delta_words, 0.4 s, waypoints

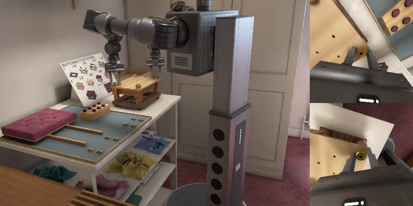R -7 426 1724, 0 100 0, 100 0 4, 36. L -246 426 1593, 0 100 0, -98 0 -22, 36. Base. Camera 575, -1 33 94, 100 3 0

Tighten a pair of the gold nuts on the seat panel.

R right 0 ccw 52 close 1 L right 1 ccw 52 B500500500
